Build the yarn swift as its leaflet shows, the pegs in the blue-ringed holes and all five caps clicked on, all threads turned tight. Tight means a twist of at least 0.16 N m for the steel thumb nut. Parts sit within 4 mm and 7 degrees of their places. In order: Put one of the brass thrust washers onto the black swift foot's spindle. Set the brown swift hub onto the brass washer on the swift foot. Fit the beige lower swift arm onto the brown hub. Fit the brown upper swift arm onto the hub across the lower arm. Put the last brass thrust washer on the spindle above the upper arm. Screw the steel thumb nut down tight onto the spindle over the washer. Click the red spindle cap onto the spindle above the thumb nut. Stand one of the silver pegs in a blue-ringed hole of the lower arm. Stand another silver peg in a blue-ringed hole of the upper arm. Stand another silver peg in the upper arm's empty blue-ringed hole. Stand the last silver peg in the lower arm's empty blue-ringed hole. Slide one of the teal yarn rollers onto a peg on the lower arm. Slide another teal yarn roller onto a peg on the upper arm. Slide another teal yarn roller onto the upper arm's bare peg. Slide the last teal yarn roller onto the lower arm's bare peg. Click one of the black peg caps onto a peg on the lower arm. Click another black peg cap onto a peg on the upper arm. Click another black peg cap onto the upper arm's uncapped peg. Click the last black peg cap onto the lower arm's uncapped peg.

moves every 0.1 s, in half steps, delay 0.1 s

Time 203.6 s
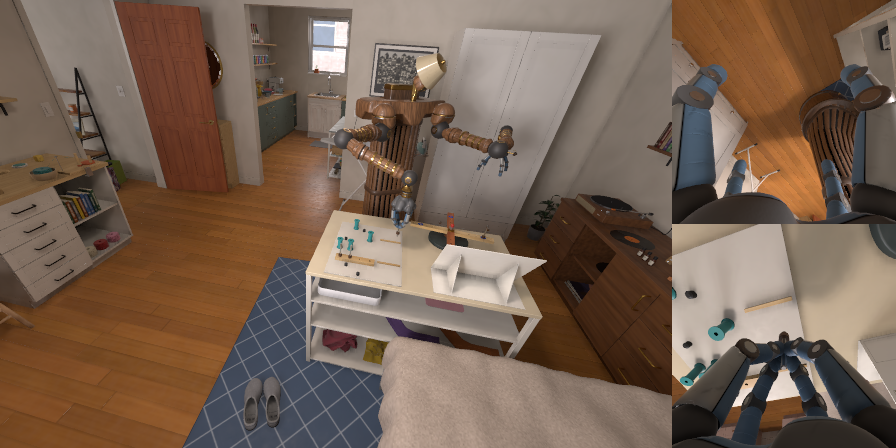C532 R609707586499600499530500405002t500489678i511500678m500511679r489500679e525607625 L815679757500600500505500400196t500610679i610500679m500390679r390500679e761621665

R593492554e527474485
R593492554e533480482
R592492556e540480480
R592492556e544480479
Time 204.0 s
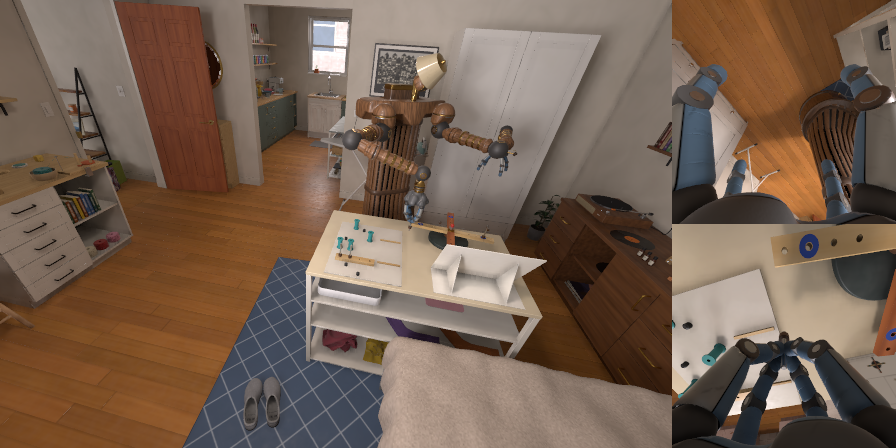C532 R629704599499600500530500405002t500489678i511500678m500511679r489500679e538606617 L815679758500600500505500400196t500610679i610500679m500390679r390500679e761621665

R592490556e547480479
R593490554e557482478
R593492554e562482478
R593492554e569480479
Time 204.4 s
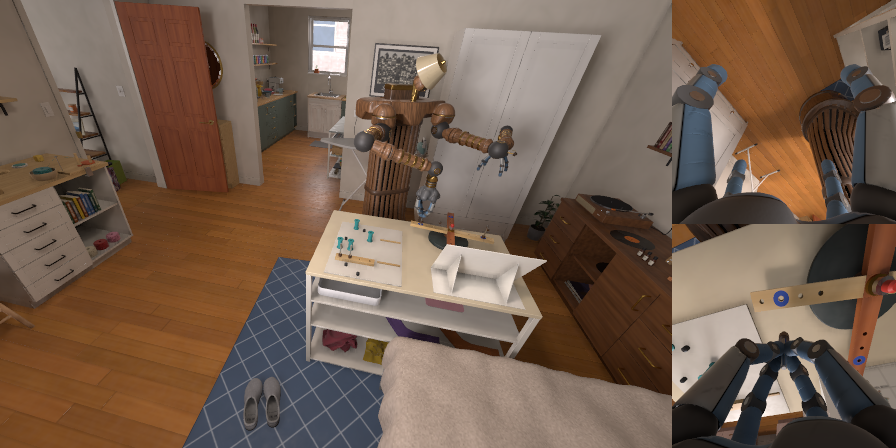C532 R649701612499600500530500405002t500489678i511500678m500511679r489500679e555606610 L816679758500600500505500400196t500610679i610500679m500390679r390500679e761621665

R592492556e574484481
R592492556e579486483
R592492556e585484486
R593494557e592486491
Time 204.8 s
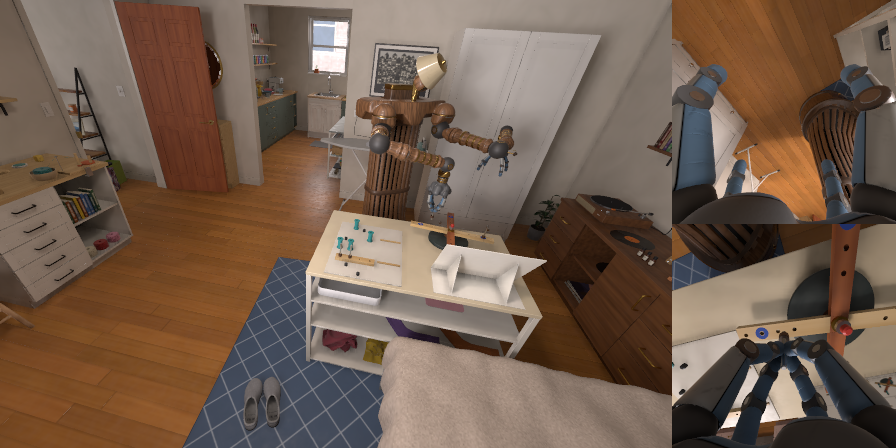C532 R669699625499600500530500405002t500489678i511500678m500511679r489500679e575606606 L816680758500600500505500400196t500610679i610500679m500390679r390500679e761621665

R592494556e593486495
R590496554e595488499
R589498553e593488503
R580504550e589492508
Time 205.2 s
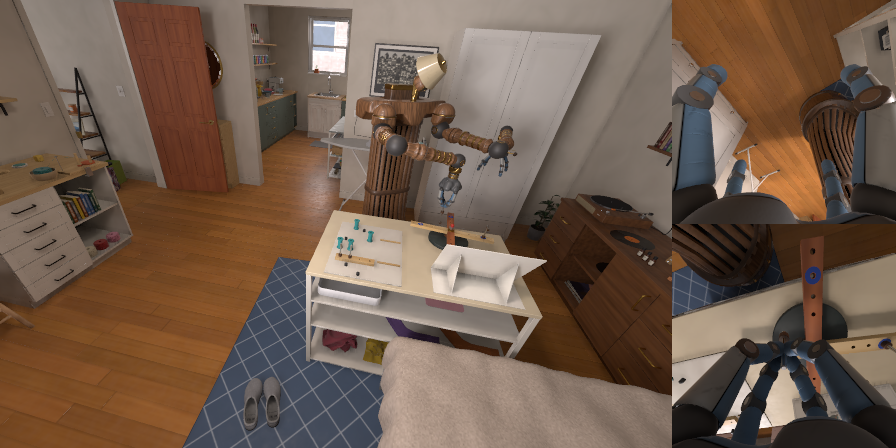C532 R690697638499600500530500405002t500489678i511500678m500511679r489500679e597607605 L816679758500600500505500400196t500610679i610500679m500390679r390500679e761621665

R572506544e581494510
R562510537e566492510
R552516530e555494510
R535522519e540496509
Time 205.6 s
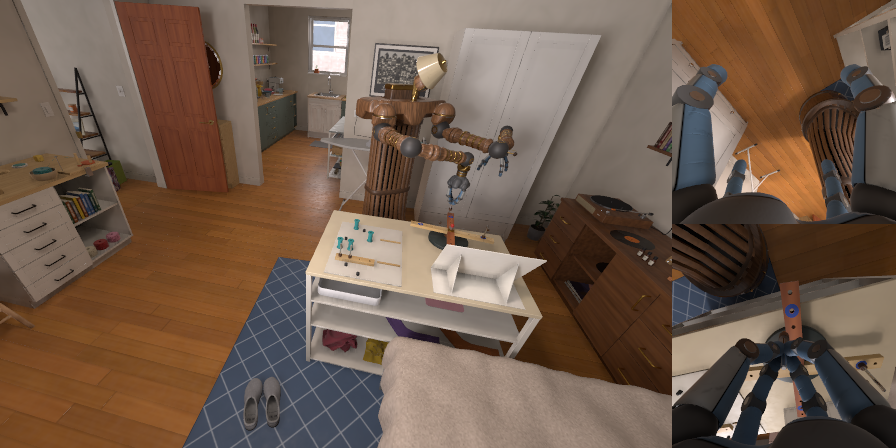C532 R704699648499600500530500405002t500489678i511500678m500511679r489500679e613610607 L816680758500600500505500400196t500610679i610500679m500390679r390500679e761621665

R518526510e527496507
R507524501
R501518499
R500512497
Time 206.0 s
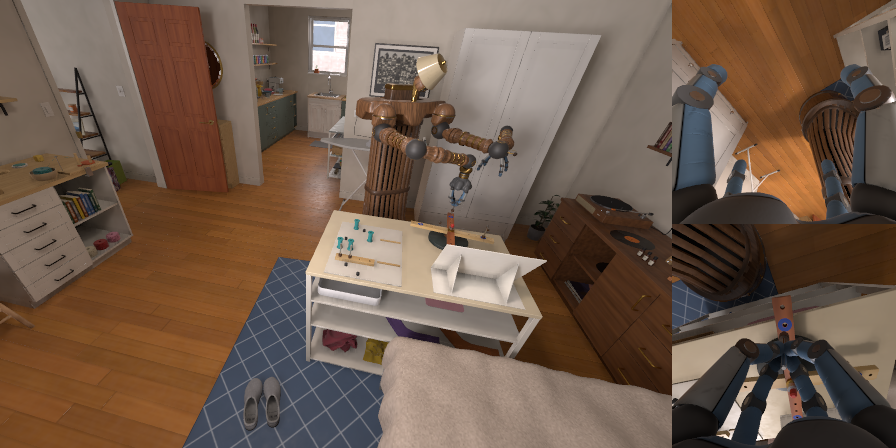C532 R708703650500600500530500405002t500489678i511500678m500511679r489500679e616612608 L816680758500600500505500400196t500610679i610500679m500390679r390500679e761621665

hold
hold
hold
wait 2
R497502497
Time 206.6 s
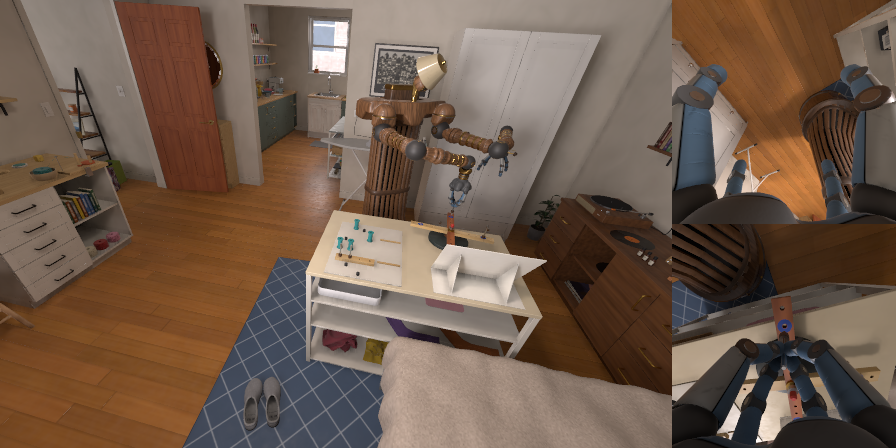C532 R708704650500600500530500405002t500489678i511500678m500511679r489500679e616613608 L816680758500600500505500400196t500610679i610500679m500390679r390500679e761621665

hold
hold
hold
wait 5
R507512501
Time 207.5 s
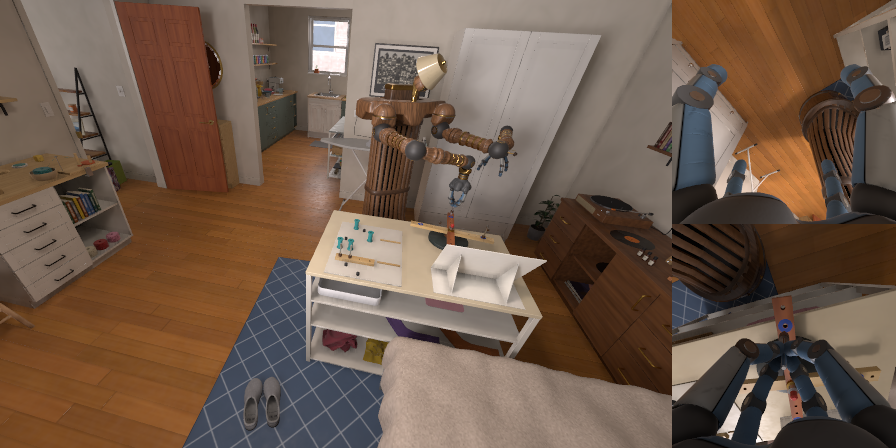C532 R708704650500600500530500405002t500489678i511500678m500511679r489500679e616613608 L816680758500600500505500400196t500610679i610500679m500390679r390500679e761621665

R511522506
R508524503
R503520500
R500516500
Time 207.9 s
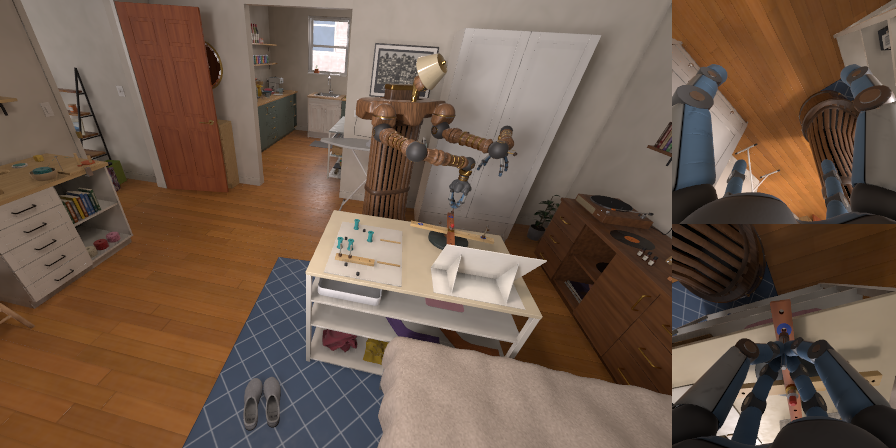C532 R709708651500600500530500405002t500489678i511500678m500511679r489500679e618616608 L816680758500600500505500400196t500610679i610500679m500390679r390500679e761621665

R501512499
R500510497
R500512497
R500514497e507486501
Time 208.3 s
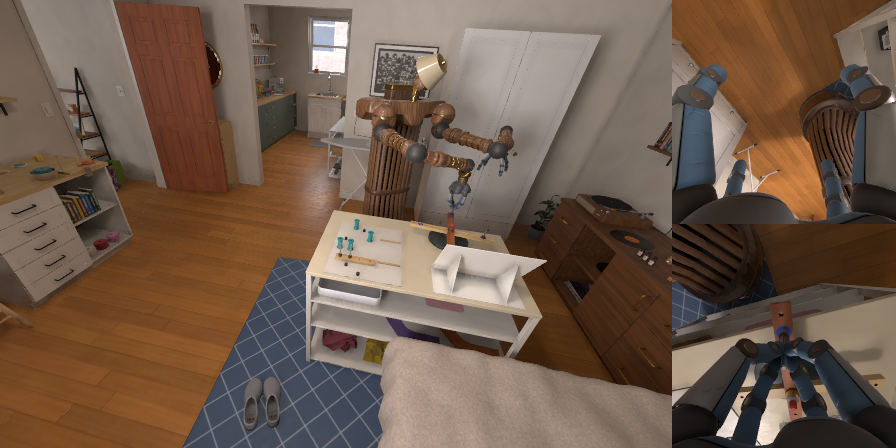C532 R709710651500600500530500405002t500489678i511500678m500511679r489500679e618617608 L816679758500600500505500400196t500610679i610500679m500390679r390500679e761621665

R501516496e506486500
R501516496e507486501
R500514497
R500508497i484501490m499483489
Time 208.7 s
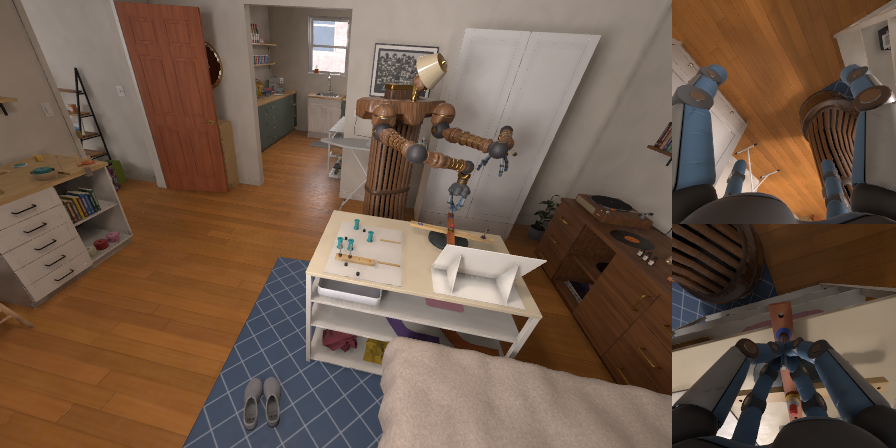C532 R709713651500600500530500405002t500489678i511500678m500511679r489500679e619618608 L816680758500600500505500400196t500610679i610500679m500390679r390500679e761621665

hold
hold
hold
Rt500506497i492500496m500491495r509500495
R501504499t500499500i499500500m500499500r501500500
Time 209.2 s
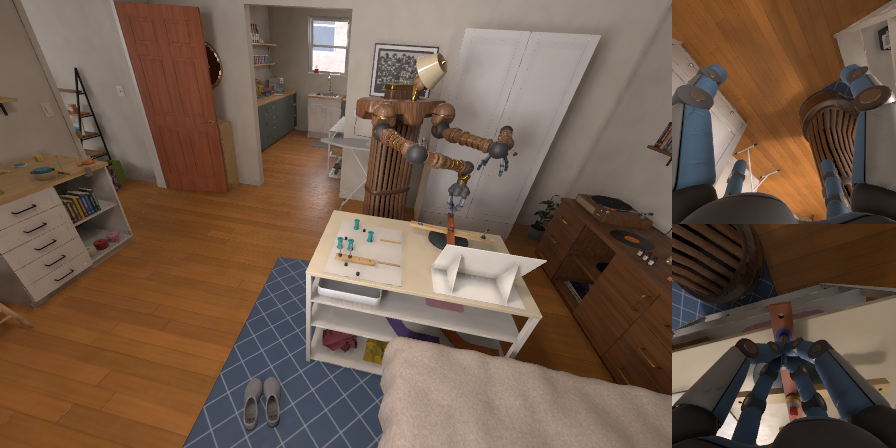C532 R709713651500600500530500405003t500489678i511500679m500511679r489500679e618618608 L816680758500600500505500400196t500610679i610500679m500390679r390500679e761621665

Ri501500500m500501500r499500500
Rt500499499i501500499m500501499r499500499
R500500497t500499499i502500499m500502499r498500499
Rt500498500i503500500m500502500r498500500
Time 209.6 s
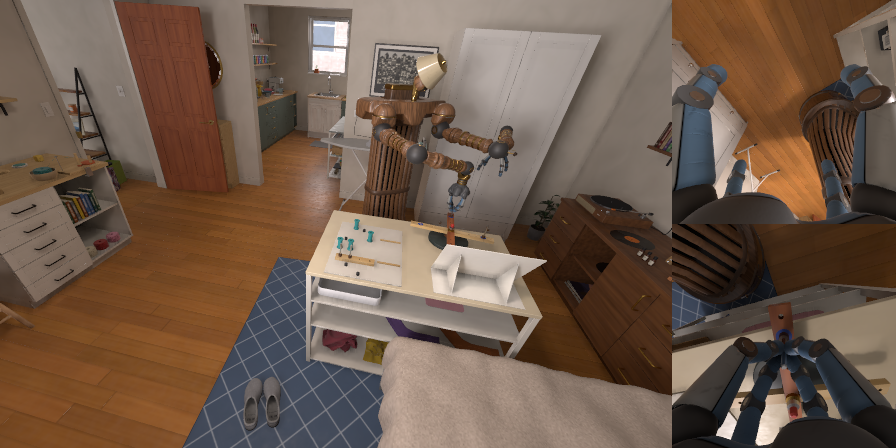C532 R709713651500600500530500405007t500486678i513500679m500513679r487500679e619618608 L816680758500600500505500400196t500610679i610500679m500390679r390500679e761621665

Rt500491500i509500500m500509500r490500500
Rt500493500i507500500m500508500r492500500
Rt500495500
hold
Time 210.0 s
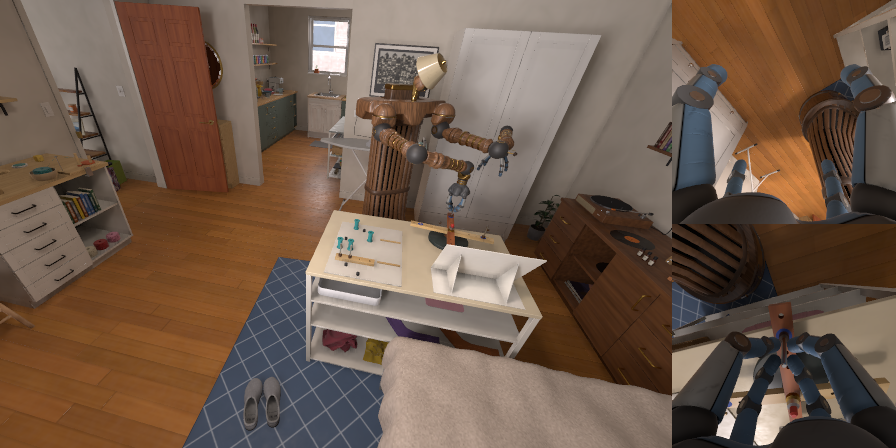C532 R709713651500600500530500405022t500479678i521500678m500521678r479500679e619618608 L816680758500600500505500400196t500610679i610500679m500390679r390500679e761621665

R500500497
R500484497
R499466496
R490450490i501500500
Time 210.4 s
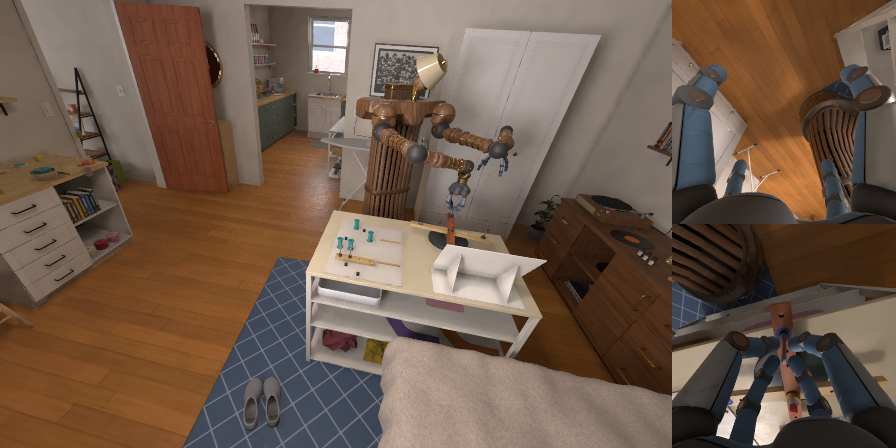C532 R709709651500600500530500405024t500478678i521500678m500522679r478500679e618616608 L816680758500600500505500400196t500610679i610500679m500390679r390500679e761621665

R476444481e473440496
R448456467e442444490
R421472451e414458487
R410486443e398466488
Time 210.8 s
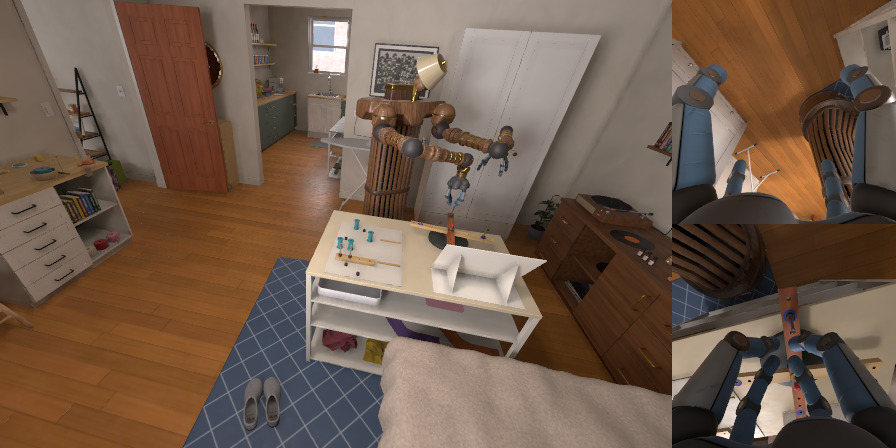C532 R699699645500600499530499405024t500478678i522500679m500522679r478500679e604609606 L816680758500600500505500400196t500610679i610500679m500390679r390500679e761621665

R408494441e395468494
R408498444e400468501
R410498446e392466505
R411500444e395470511
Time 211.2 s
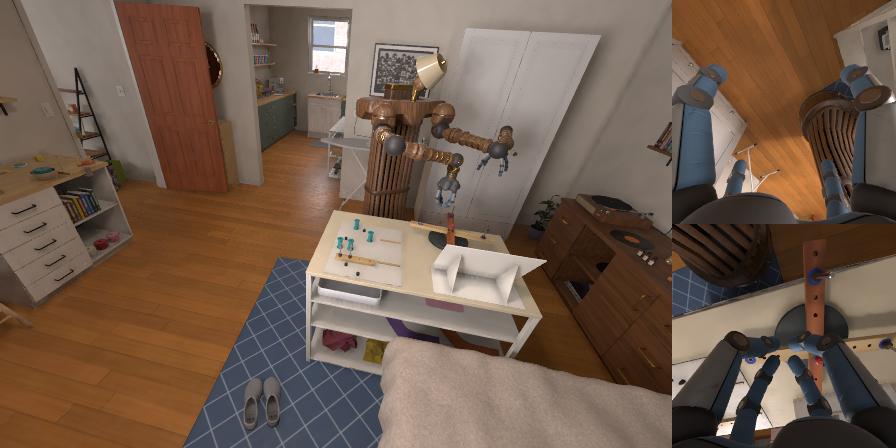C532 R678697633501600500530500405024t500478678i522500679m500522679r478500679e581606605 L816679758500600500505500400196t500610679i610500679m500390679r390500679e761621665

R410502443e392472516
R407504443e394470523
R407506443e392474528
R408506444e395474533
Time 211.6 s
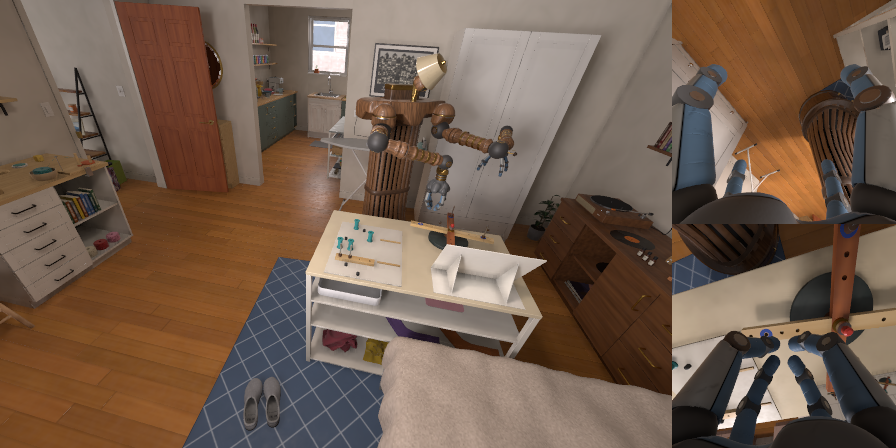C532 R658697621500600500530500405024t500478678i522500679m500522679r478500679e559604609 L816679758500600500505500400196t500610679i610500679m500390679r390500679e761621665

R410504443e395472539
R410504443e395472545
R408502441e399474549
R408504441e405474552
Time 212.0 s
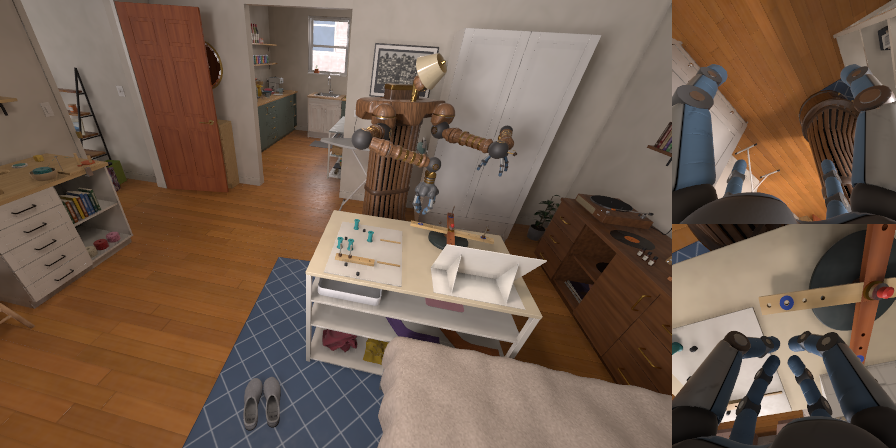C532 R637698610500600500530500405024t500478678i522500679m500522679r478500679e540603616 L816679758500600500505500400196t500610679i610500679m500390679r390500679e761621665

R410504443e411474555
R410504443e412472559
R410504443e416478560
R410504443e420478562
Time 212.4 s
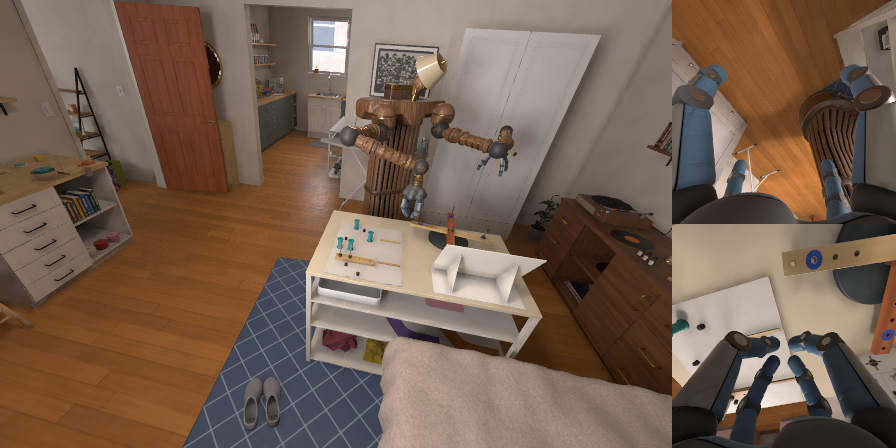C532 R617698598500600500531500405024t500478678i522500679m500522679r478500679e525602625 L815679758500600500505500400196t500610679i610500679m500390679r390500679e761621665

R408504441e425476563
R410504443e426478565
R410504443e435478562
R408504441e437482562
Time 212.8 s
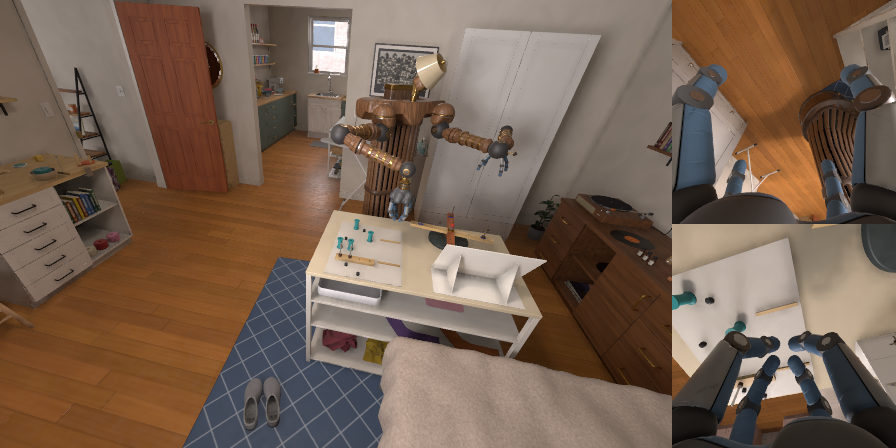C532 R597698586500600500531500405024t500478678i522500679m500522679r478500679e515602633 L815679758500600500505500400196t500610679i610500679m500390679r390500679e761621665

R408504441e442484560
R410504443e447482558
R408504444e449486556
R408504444e453490552
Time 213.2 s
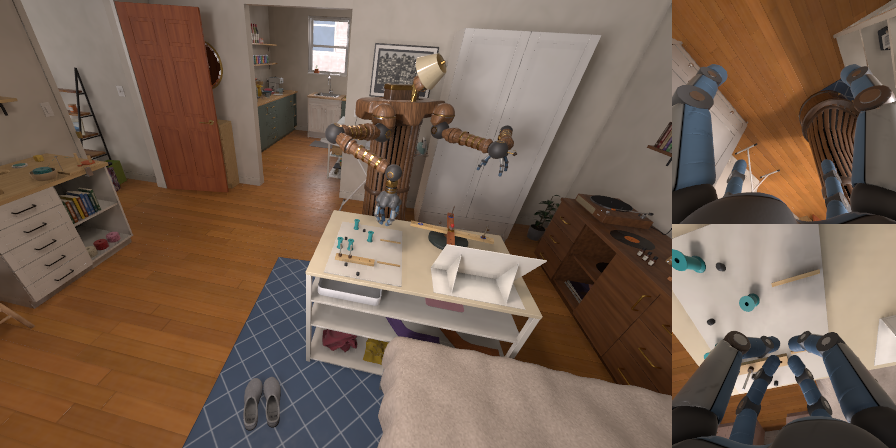C532 R576698574500600501531500405024t500478678i522500679m500522679r478500679e508603639 L815679757500600500505500400196t500610679i610500679m500390679r390500679e761621665

R410504443e456486552
R410508443e462490546
R410508443e463492545
R411510444e467496538
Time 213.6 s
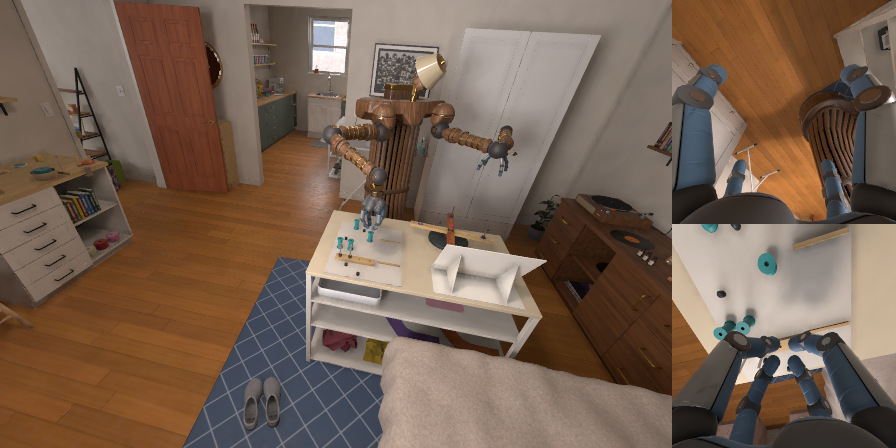C532 R556699563501600501530501405024t500478678i522500679m500522679r478500679e506606642 L815679757500600500505500400196t500610679i610500679m500390679r390500679e761621665

R414514444e470498535
R423518450e473496532
R434522456
R452530466
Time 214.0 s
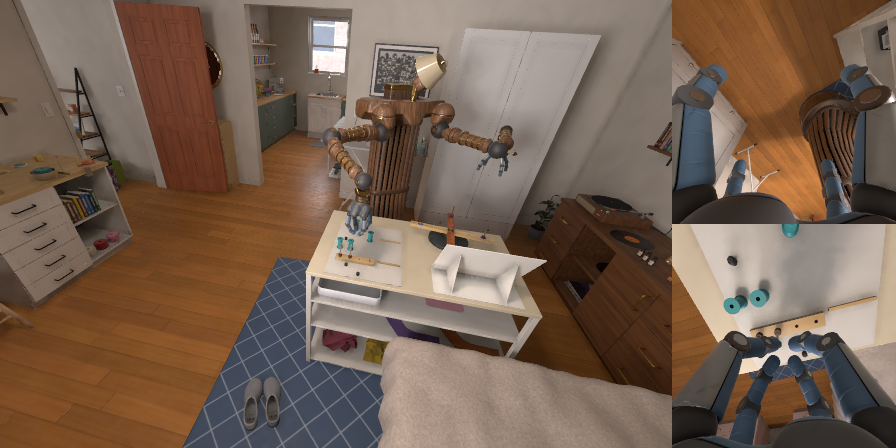C532 R538703553501600501530501405024t500478678i522500679m500522679r478500679e506611641 L815679757500600500505500400196t500610679i610500679m500390679r390500679e761621665

R470538476
R486538486
R497534491
R501526496
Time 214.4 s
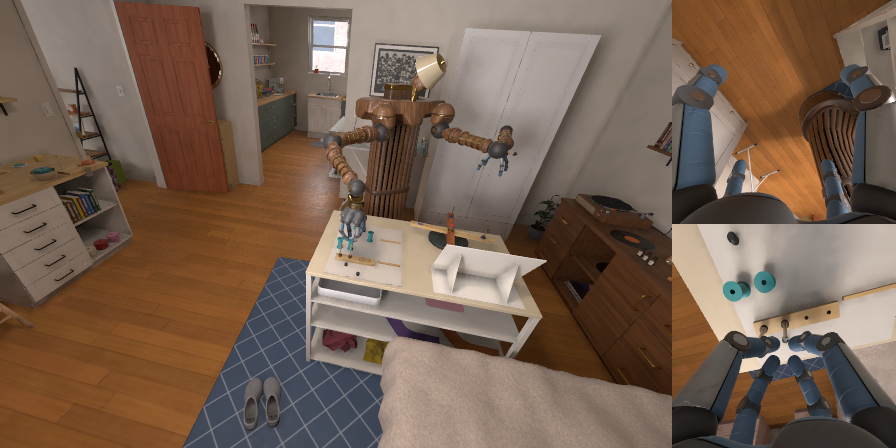C532 R534710550500600500530500405024t500478678i522500679m500522679r478500679e507617640 L815679757500600500505500400196t500610679i610500679m500390679r390500679e761621665

R501516496
R501510496
R503508497e472476531
hold
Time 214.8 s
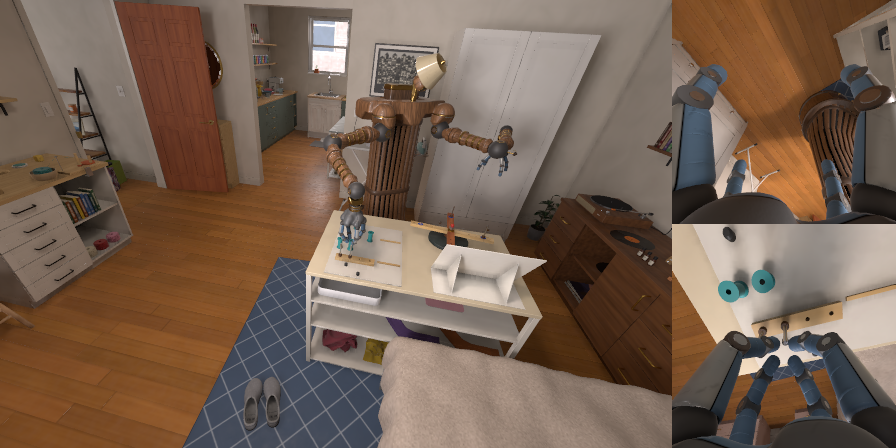C532 R534713550500600500530500405024t500478678i522500679m500522679r478500679e507617640 L815679757500600500505500400196t500610679i610500679m500390679r390500679e761622665

R501502496
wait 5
R504502496
hold
hold
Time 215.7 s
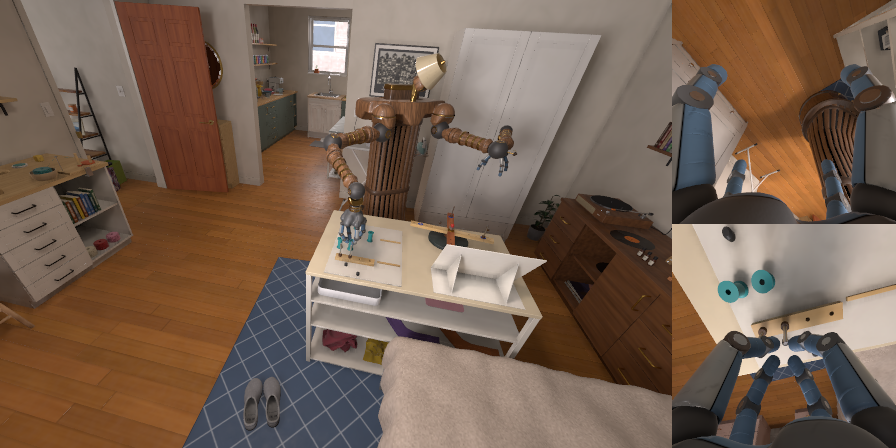C532 R534713550500600500530500405024t500478678i522500679m500522679r478500679e507617640 L815679757500600500505500400196t500610679i610500679m500390679r390500679e761622665

hold
R503514494
R504528496
R506540497
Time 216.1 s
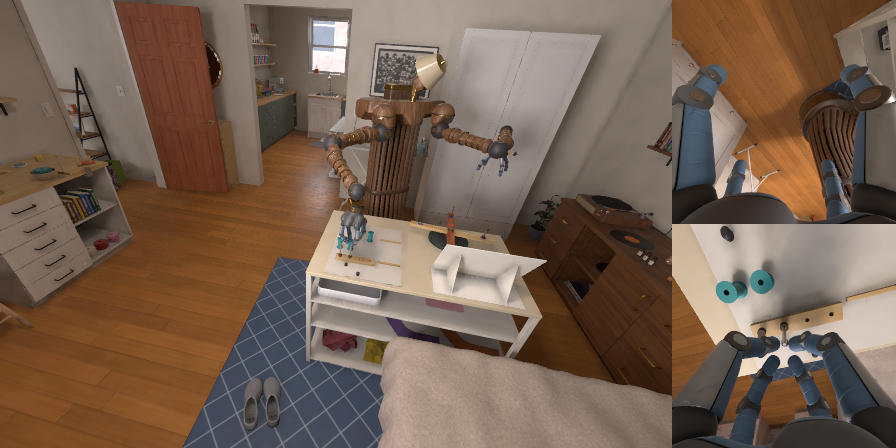C532 R535715550500600500530500405024t500478678i522500679m500522679r478500679e508619639 L815679757500600500505500400196t500610679i610500679m500390679r390500679e761622665

R504544496
R501542496
R500534497e472490531
R500526497
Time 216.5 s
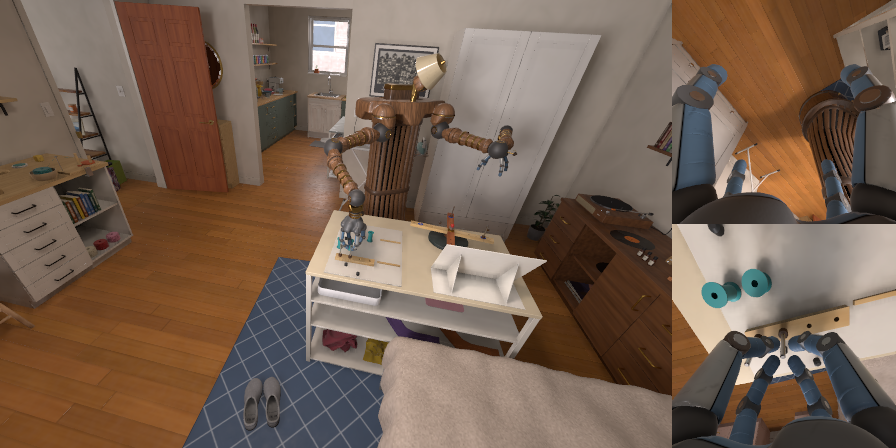C532 R535724550500600500530500405024t500478678i522500679m500522679r478500679e509624639 L815679757500600500505500400196t500610679i610500679m500390679r390500679e761621665

R501520496
R501516496
R500512494
hold
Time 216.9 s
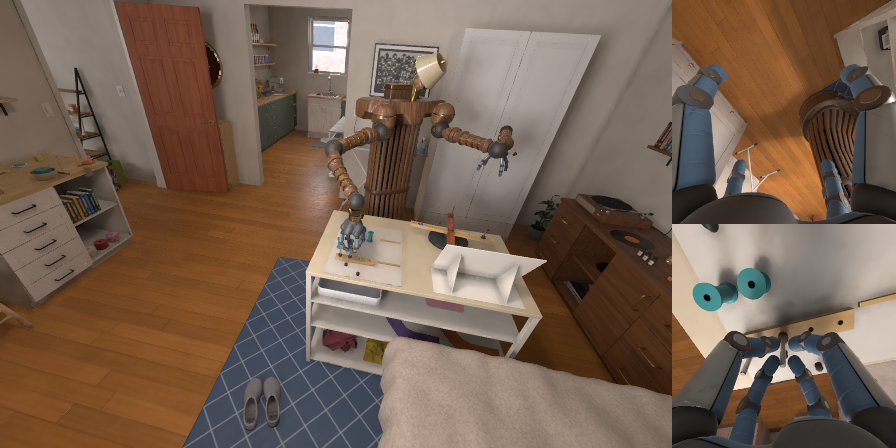C532 R535727550500600500530500405024t500478678i522500679m500522679r478500679e509625638 L815679757500600500505500400196t500610679i610500679m500390679r390500679e761621665

hold
hold
Rt500504500i496500500m500496500r505500500
hold
Rt500504500i495500500m500495500r506500499
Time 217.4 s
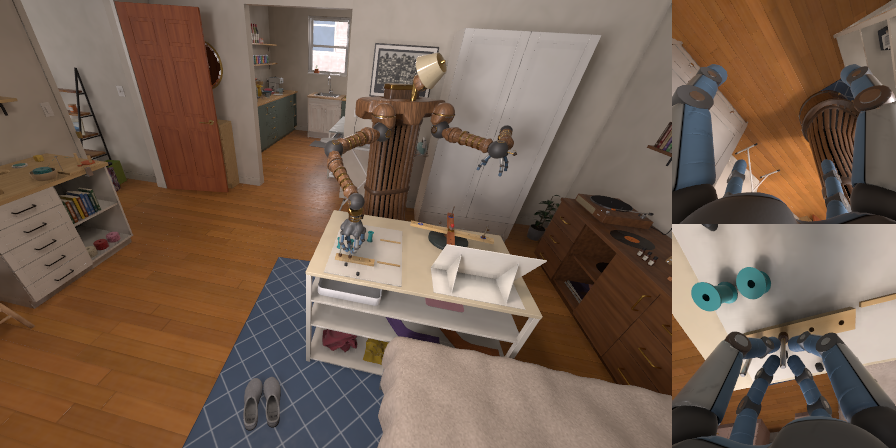C532 R535727550500600500530500405018t500481678i520500679m500519679r481500679e509625638 L815679757500600500505500400196t500610679i610500679m500390679r390500679e761621665

Rt500504500i495500500m500495500r506500499
Rt500504500i495500500m500495500r505500500
Rt500504500i495500500m500495500r504500500
Rt500504500i495500500m500495500r505500500
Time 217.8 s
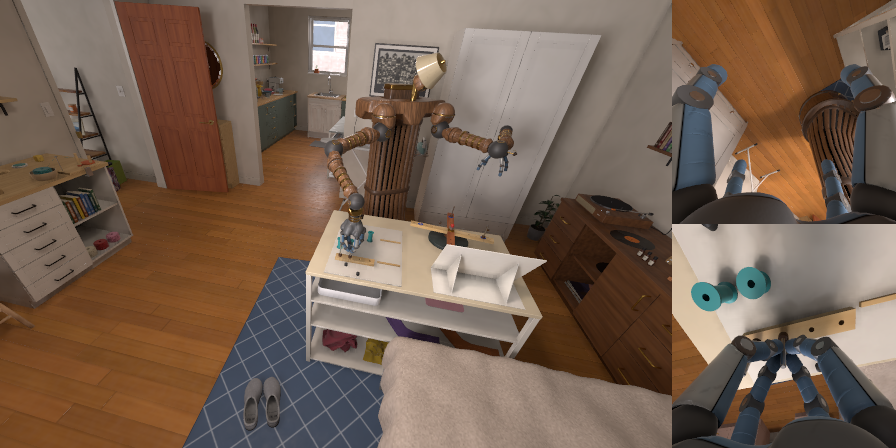C532 R535727550500600500530500405008t500486679i514500679m500514679r487500679e509625638 L815679757500600500505500400196t500610679i610500679m500390679r390500679e761621665

Rt500504500i495500500m500495500r505500500
Rt500499500i499500499m500494499r501500499
Rt500503498i494500496m500494496r506500496
Rt500508495i487500492m500488492r512500492
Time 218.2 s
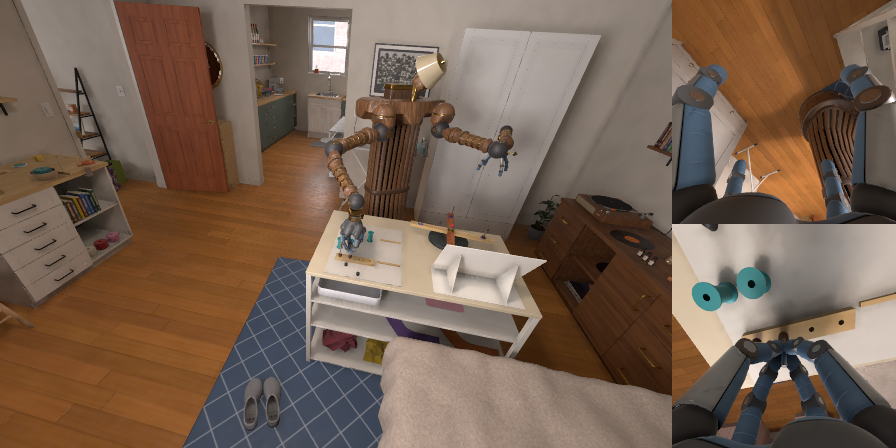C532 R535727550500600500530500405005t500486679i513500679m500511680r488500679e509625638 L815679757500600500505500400196t500610679i610500679m500390679r390500679e761621665

Rt500513492i482500489m500484489r518501489
Ri482500489r518500489
Rm500484490
hold
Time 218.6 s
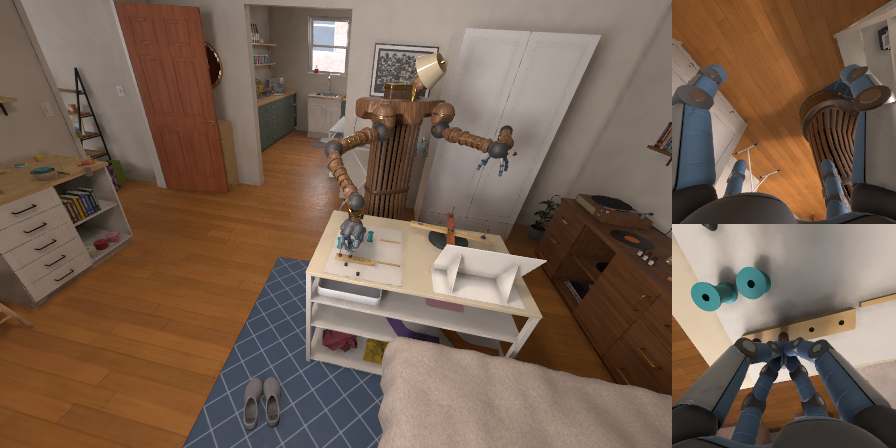C532 R535727550500600500530500405002t500488678i511500678m500510678r489500678e509625638 L815679757500600500505500400196t500610679i610500679m500390679r390500679e761621665

hold
R501484496i483499490
R506466497
R524452499
R551450500e473442524
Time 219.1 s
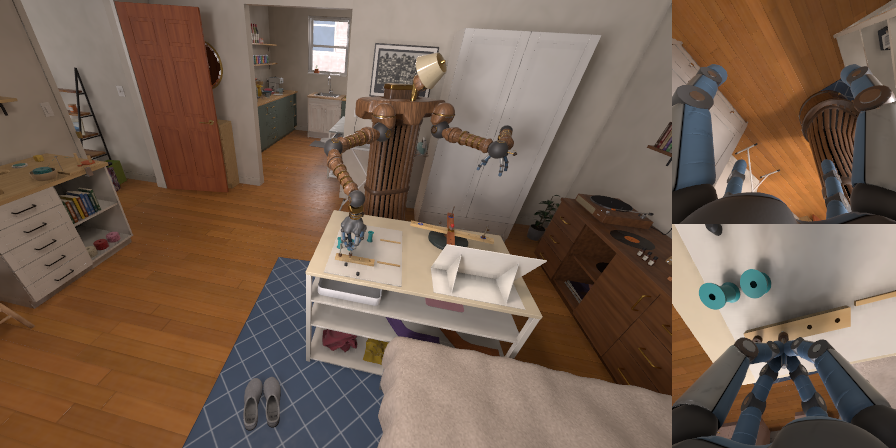C532 R537720550500600500530500405002t500488678i511500678m500510678r489500678e508622639 L815679757500600500505500400196t500610679i610500679m500390679r390500679e761621665

R579456503e482446515
R599466506e489456511
R606474505e496458504
R609480505e501464499
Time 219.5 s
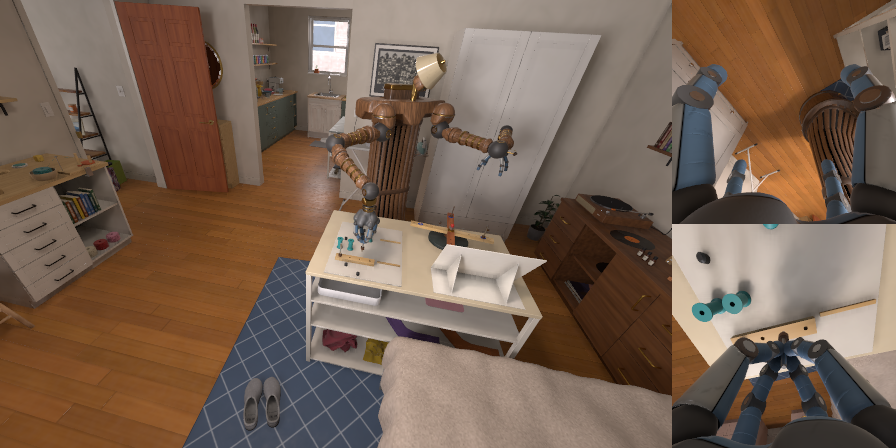C532 R557712552499600500530500405002t500488678i511500678m500510678r489500678e512615634 L815679757500600500505500400196t500610679i610500679m500390679r390500679e761621665

R609482505e504466496
R607484506e507468496
R609486508e511466492
R609490508e514470492
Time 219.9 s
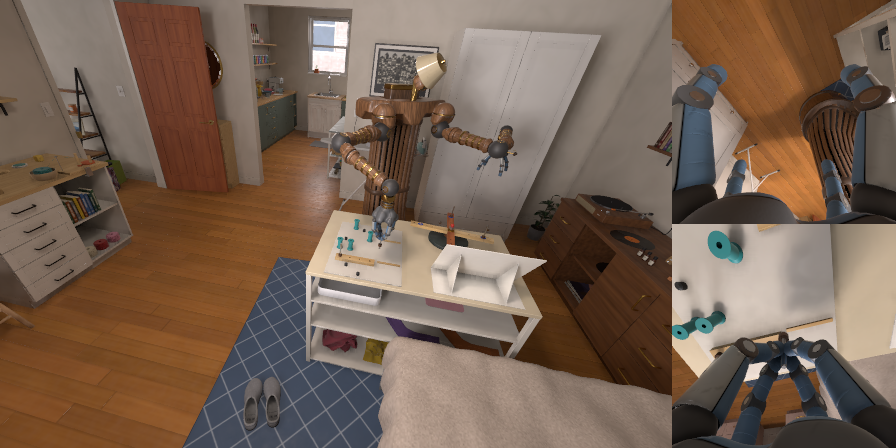C532 R580708554499600500530500405002t500488678i511500678m500510678r489500678e521613627 L815680757500600500505500400196t500610679i610500679m500390679r390500679e761622665

R610484503i483498490r517498490e517470489
R609490508e518478487
R609486505e523472486
R609490505e530472485
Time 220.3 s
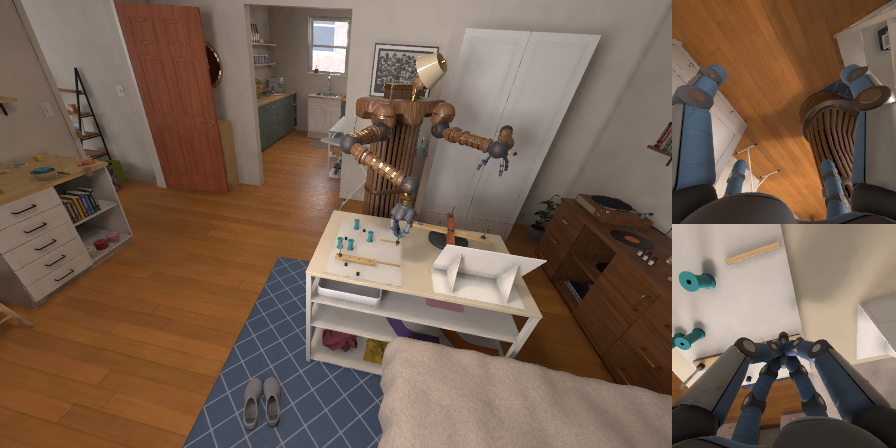C532 R604704556499600500530500405002t500488678i511500678m500510678r489499678e533611619 L815679758500600500505500400196t500610679i610500679m500390679r390500679e761621665

R609488505e534470483
R610488506e531476486
R610486506e540472483
R607490506e541476485
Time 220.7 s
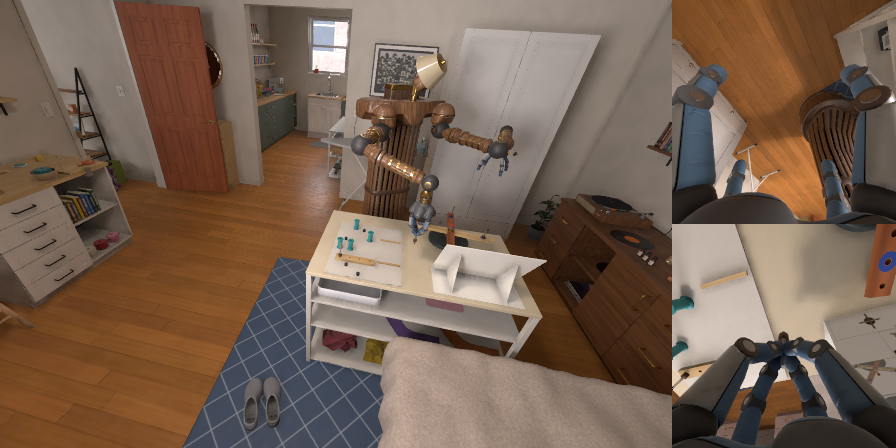C532 R628701559499600500530500405002t500488678i511500678m500510678r489499678e548610612 L815679757500600500505500400196t500610679i610500679m500390679r390500679e761621665

R609490505e543478486
R609492505e548476486
R609492505e548476489
R606496505e550480490
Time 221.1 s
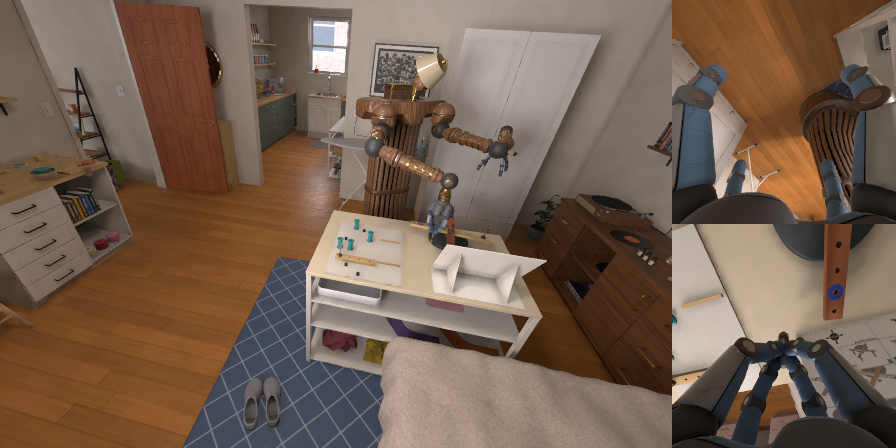C532 R651698561500600500530500405002t500488678i511500678m500510678r489499678e566611607 L816680758500600500505500400196t500610679i610500679m500390679r390500679e761621665

R598500505e548482492
R588504503e542482495
R575508502e531484497
R561514499e521486499
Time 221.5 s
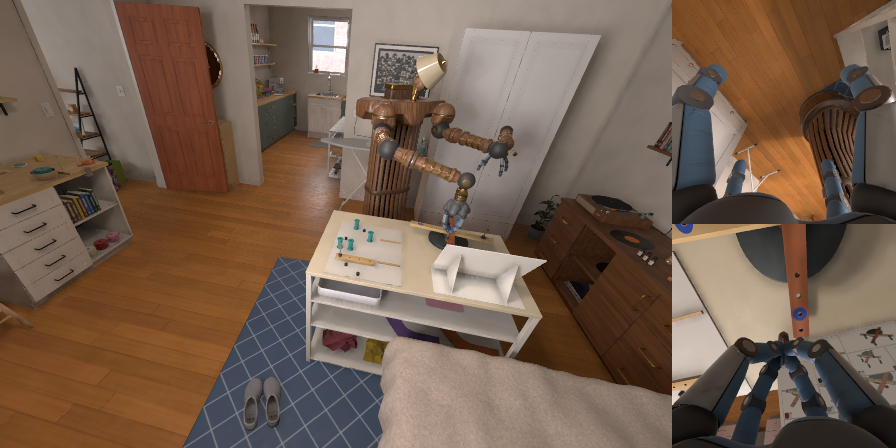C532 R671699563499600500530501405002t500488678i511500678m500510678r489499678e583612605 L816680758500600500505500400196t500610679i610500679m500390679r390500679e761621665

R542522497e506486500
R524526496
R510524496
R501518496t500512493i483497490m501485491
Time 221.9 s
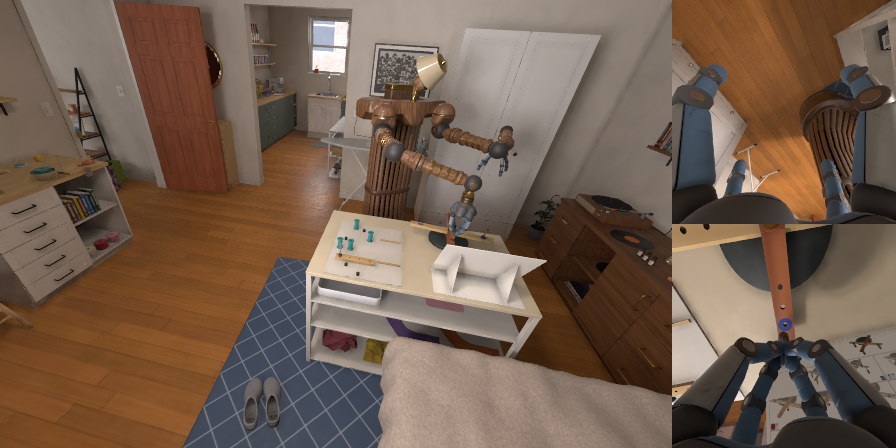C532 R677703563499600500530500405002t500488678i511500678m500510678r489499678e589615604 L816680758500600500505500400196t500610679i610500679m500390679r390500679e762621665

R500512494
R501508493
hold
hold
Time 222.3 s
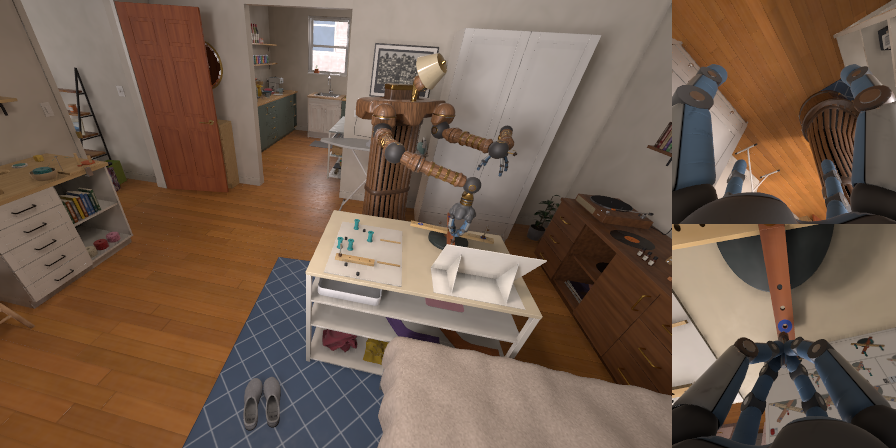C532 R677704563500600500530500405003t500488678i511500679m500510678r490499678e589616604 L816680758500600500505500400196t500610679i610500679m500390679r390500679e762621665

hold
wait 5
R506512500
R508522503499500499500
R507524501
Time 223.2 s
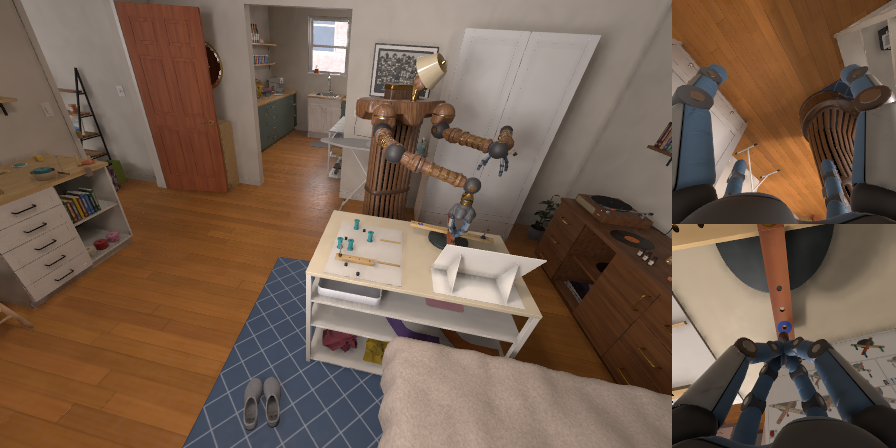C532 R678706564500600499530499405003t500488678i511500679m500510678r490499678e589617604 L816680758500600500505500400196t500610679i610500679m500390679r390500679e762621665

R504520496
R501516496
R501512496
R500512494t500513492m500486491r517497490
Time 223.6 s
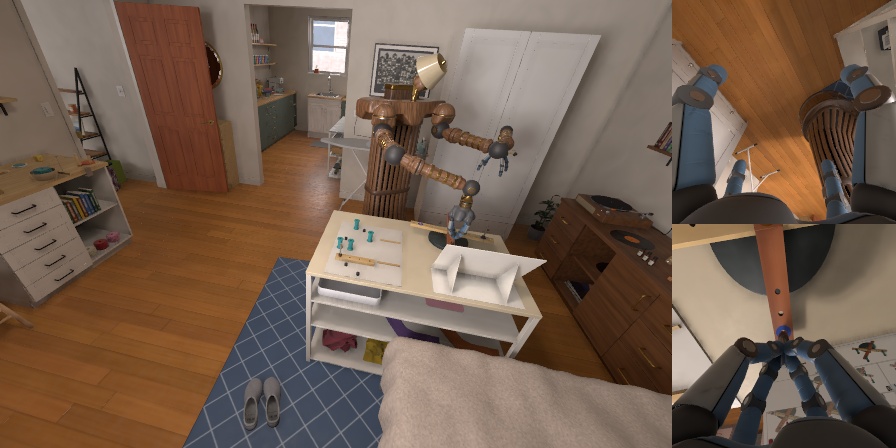C532 R678709565500600499530499405003t500488678i511500679m500510678r490499678e589619604 L816680758500600500505500400196t500610679i610500679m500390679r390500679e762621665

R501514493
R501516493
R501516496
R501516496e472472500
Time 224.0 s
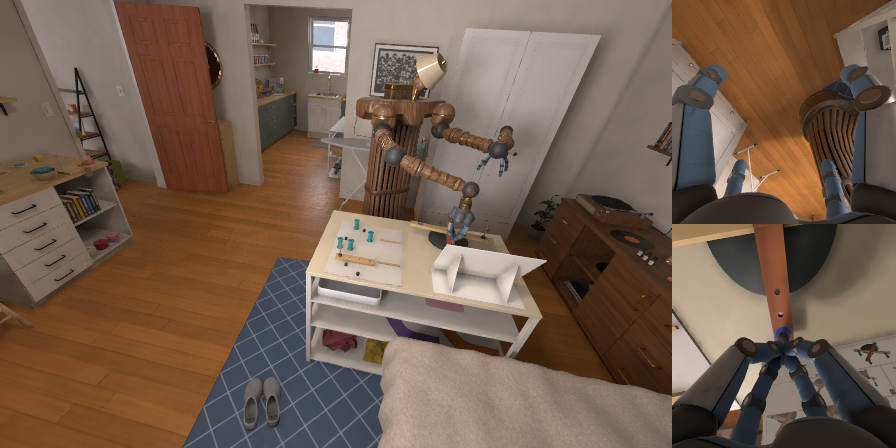C532 R678712565500600499530499405002t500488678i511500679m500510678r490499678e589621605 L816680758500600500505500400196t500610679i610500679m500390679r390500679e762621665

R501514493e472474500
hold
R501506496
hold
